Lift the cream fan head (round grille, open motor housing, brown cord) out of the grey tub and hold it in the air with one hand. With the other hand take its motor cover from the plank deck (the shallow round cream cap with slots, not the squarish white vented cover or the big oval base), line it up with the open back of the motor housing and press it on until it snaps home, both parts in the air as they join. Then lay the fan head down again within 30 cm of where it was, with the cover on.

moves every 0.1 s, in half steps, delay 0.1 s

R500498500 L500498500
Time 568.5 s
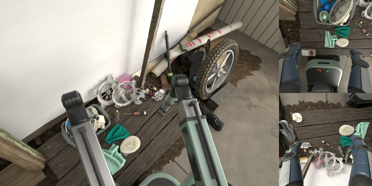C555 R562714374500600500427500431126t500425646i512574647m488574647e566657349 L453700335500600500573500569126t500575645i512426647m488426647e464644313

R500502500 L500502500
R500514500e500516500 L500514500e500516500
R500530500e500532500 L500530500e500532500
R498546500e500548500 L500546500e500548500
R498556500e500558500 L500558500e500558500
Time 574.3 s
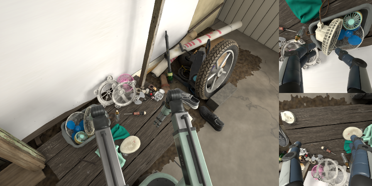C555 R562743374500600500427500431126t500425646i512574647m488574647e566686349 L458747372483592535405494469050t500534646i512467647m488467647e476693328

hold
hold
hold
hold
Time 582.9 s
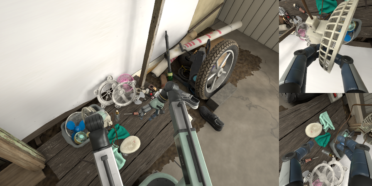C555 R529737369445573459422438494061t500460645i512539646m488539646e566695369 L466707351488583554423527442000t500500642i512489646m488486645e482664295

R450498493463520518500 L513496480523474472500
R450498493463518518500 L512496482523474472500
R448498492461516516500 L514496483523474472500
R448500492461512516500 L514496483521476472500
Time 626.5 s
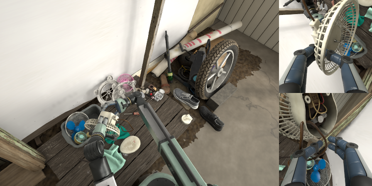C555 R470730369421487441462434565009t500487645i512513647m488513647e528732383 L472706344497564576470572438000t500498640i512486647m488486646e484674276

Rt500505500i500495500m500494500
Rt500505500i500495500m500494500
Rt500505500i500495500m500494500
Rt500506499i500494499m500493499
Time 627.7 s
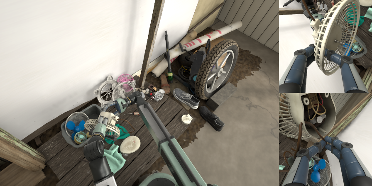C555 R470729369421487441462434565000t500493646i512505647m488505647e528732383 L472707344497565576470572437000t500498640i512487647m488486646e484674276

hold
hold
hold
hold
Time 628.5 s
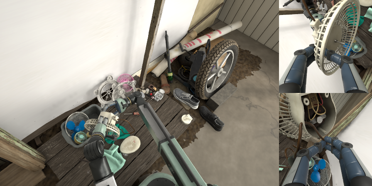C555 R470729369421487441462434565000t500493645i512505647m488504647e528732383 L472707344497565576470572437000t500498640i512487647m488486646e484674276

hold
Ri500472483
hold
hold
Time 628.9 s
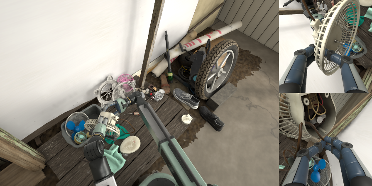C555 R470729369421487441462434565000t500494645i512505647m488504647e528732383 L472707344497565576470572437000t500498640i512487647m488486646e484674276

hold
hold
hold
hold
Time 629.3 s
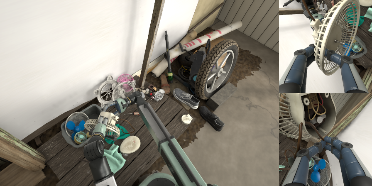C555 R470729369421487441462434565000t500494645i512505647m488504647e528732383 L472707344497565576470572437000t500498640i512487647m488486646e484674276

Lt500481488i500522489m500530479
hold
hold
hold
R503496503507504497500t500535475
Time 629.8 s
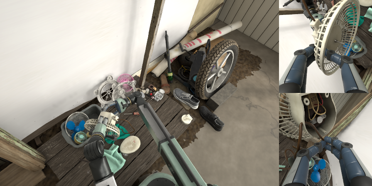C555 R470729369421487441462434565000t500494645i512504646m488504647e528732383 L472707344497565576470572437000t500499640i512487647m488486646e484674276

R506496508513508495500
R513496515521514490500
R516494518527518488500
R520494519532522485500
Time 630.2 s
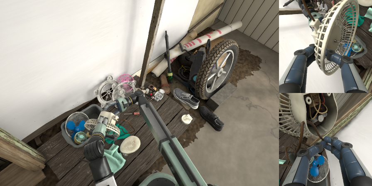C555 R471729371416497446463429560000t500494645i512504646m488504647e532726382 L472706344497565576470572438000t500499640i512487647m488486645e484674276

R522494519535522483500
R523492518535522483500
R523492516533522483500
R525492514533524483500m500471482
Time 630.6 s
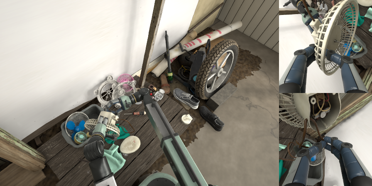C555 R475729375410516459463421549000t500494645i512504646m488504647e539716377 L472707344497564576470572438000t500499640i512487647m488486645e484674276

R528492513533524483500
R528492511535522483500
R529492509535522483500
R529490507535522483500
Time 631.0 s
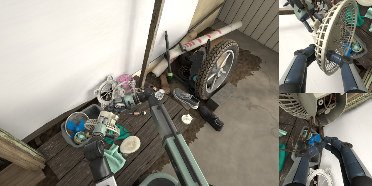C555 R480729377408532477461416538000t500494645i512504646m488504647e545707368 L472707344497564576470572438000t500499640i512487647m488487645e484675276

R530490505534522485500
R528490502534522485500
R529490500533522483500
R529490499533522483500
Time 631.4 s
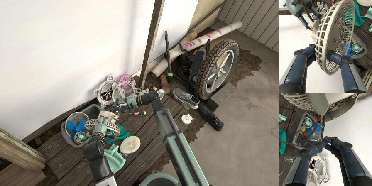C555 R485727378410544498457413525000t500494645i512504646m488504647e549701356 L472707344497564576470572438000t500499641i512486648m488487645e485675276

R527490500532520485500
R519486504529514488500
R512482511525508491500
R507478516522502495500
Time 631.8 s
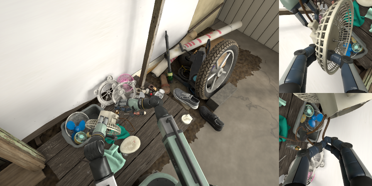C555 R489725379414549515452413514000t500494645i512504646m488503646e550696347 L473707345497564576470573438000t500499641i512486648m488487645e485675276

R502476517519500496500
R500476518519498498500
R500474518519498498500
R500474516517496498500
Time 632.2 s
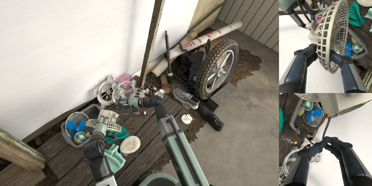C555 R489721382415549520451413504000t500494645i512504646m488503646e550693346 L473707345497564577470573438000t500499641i512486648m488488644e485675277

R500474516517496498500
R499476514517498498500 Lt500479486m500528481
R499474514517498498500
R499474514517498498500
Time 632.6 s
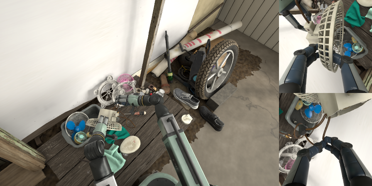C555 R489717383415548523450414494000t500494645i512504646m488503646e549690346 L473707345497564577470573438000t500499641i512485648m488488644e485675277

R501474515517498498500
R501480515515498497500
R501484513511498498500
R500488510 Li500525488m500527482
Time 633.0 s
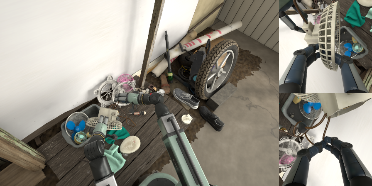C555 R488713385416547526448415486000t500494645i512504646m488503646e549688346 L473707345497564577470573438000t500500641i512484648m488488644e485675277

hold
hold
hold
hold
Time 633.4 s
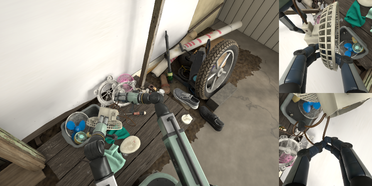C555 R488713385416547526449416485000t500494645i512504646m488503646e549687346 L473707345497564577471573438000t500500641i512484648m488488644e485675277

R505502505498504501500
R505508503491508502500
R506516499485512505500
R505522497480514508500
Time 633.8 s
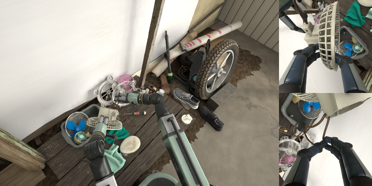C555 R489714385416547527449414491000t500494645i512504646m488503646e549689345 L473707345497564577471573438000t500500641i512485648m488488644e485675277

R505526495476516507500
R505526495473518508500 Lt500478484m500526483
R507526496473518508500
R507526496473518508500
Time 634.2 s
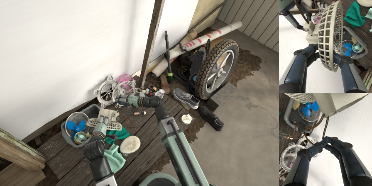C555 R489719383416547528454412509000t500494645i512504646m488503646e550692343 L473707345497564577470573438000t500499641i512485648m488488644e485675277

R508528494474518506500
R508526492474518506500
R510524490473518508500
R512524491473516508500
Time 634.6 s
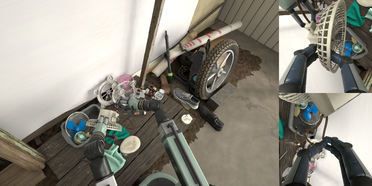C555 R490723381417548529460413528000t500494645i512504646m488503646e550696340 L473707345497564576470573438000t500499641i512485648m488488644e485675277

R513524489473516508500
R513524489474518506500
R513524489474518506500
R515524489474518506500
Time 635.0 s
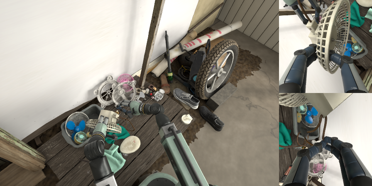C555 R492727378418548530468417546000t500494645i512504646m488503646e552698336 L473707345497565576470572438000t500499641i512486648m488487645e485675277

R515524489473516508500
R515524487474516506500
R511524486476516507500
R509524486476512505500 Lt500477483i500528484m500522489
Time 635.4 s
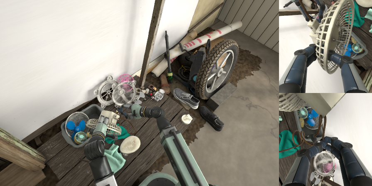C555 R494731375418549530477424561000t500494645i512504646m488503646e553701333 L473707345498565576470572438000t500499641i512487648m488487645e485675277

R509522486474510504500
R510522484473506502500
R510522484471504501500
R508522481471504500500
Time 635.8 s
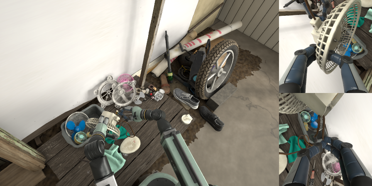C555 R495734371418552526482434573000t500494645i512504646m488503646e554702332 L473707345498565576470572438000t500499641i512488647m488485646e485675277

R508522481471504500500
R506520481473502500500
R507520479473502500500
R507520479474502498500
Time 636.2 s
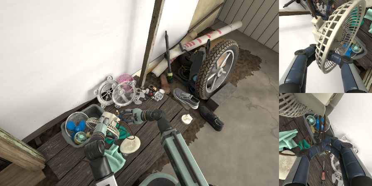C555 R496737367418555519484447583000t500494645i512504646m488503646e555703333 L473708345498565576470572437000t500499641i512488647m488484647e485675277

R506518481478502497500
R505514487482502498500
R504512493 Lm500526486
hold
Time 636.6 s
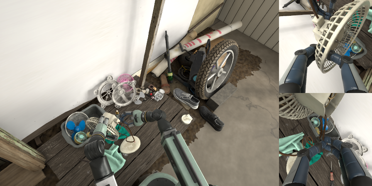C555 R496739364419557514485457589000t500494645i512504646m488503646e555703333 L473708345498566575470571437000t500499641i512488647m488484648e485675277

hold
hold
R504506501
hold
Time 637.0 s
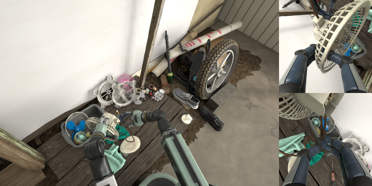C555 R496739364419557514485457589000t500494645i512504646m488503646e555704333 L473708345498566575470571437000t500499641i512488647m488484648e485675277

hold
hold
hold
hold
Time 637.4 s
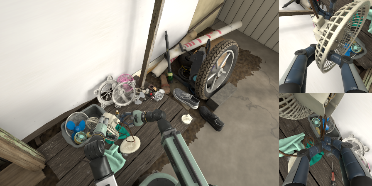C555 R496739364419557514485457589000t500494645i512504646m488503646e555704333 L473708345498566575470571437000t500499641i512488647m488484648e485675277

hold
hold
hold
R501504502502498499500
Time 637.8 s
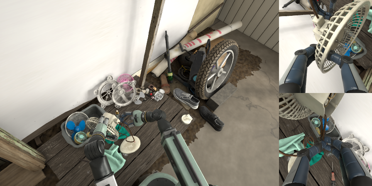C555 R496739364419557514485457589000t500494645i512504646m488503646e555704333 L473708345498566575470571437000t500499641i512488647m488484648e485675277

R501500504507496497500
R498494508515494497500
R496488509521492497500
R493484513529490499500
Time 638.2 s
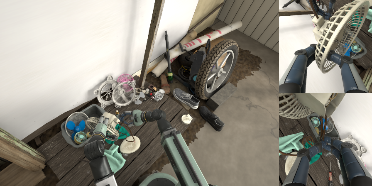C555 R496738365419557516482451585000t500494645i512504646m488503646e554703333 L473707344497565576470572437000t500499641i512488647m488484647e485675277

R490480516533488497500
R489478520539486499500
R488476524542486497500
R488476524544488496500
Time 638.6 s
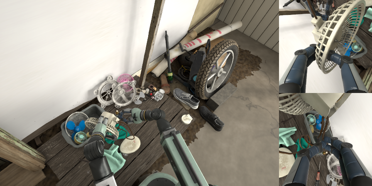C555 R494734369418553522475433570000t500494645i512504646m488503646e553701332 L472707344497565576470572438000t500499641i512488647m488485647e484674276

R489476522542490495500
R490480518536492496500
R493484513527494498500
R496490507
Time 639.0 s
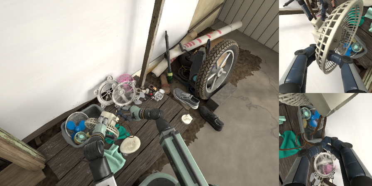C555 R492731373418550529470420552000t500494645i512504646m488503646e552700332 L472706344497564576470572438000t500499641i512488647m488485647e484674276

hold
Li500527484m500523487
hold
hold
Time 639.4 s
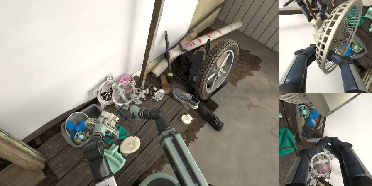C555 R492730373418549530470419550000t500494645i512504646m488503646e552700332 L472706344497564576470572438000t500499640i512488647m488485646e484674276

hold
hold
hold
Rt500533475i500474483m500473483
